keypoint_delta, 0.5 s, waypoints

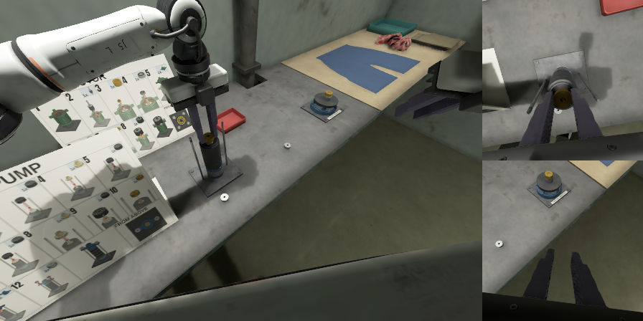R 386 247 331, 14 82 55, 97 1 -26, 28. L -93 338 351, 0 100 1, 81 -1 59, 29. Base. Camera 528, 0 79 61, 100 0 0

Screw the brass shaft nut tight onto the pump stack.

R500500500 L500503500479500460520500534 B500500500
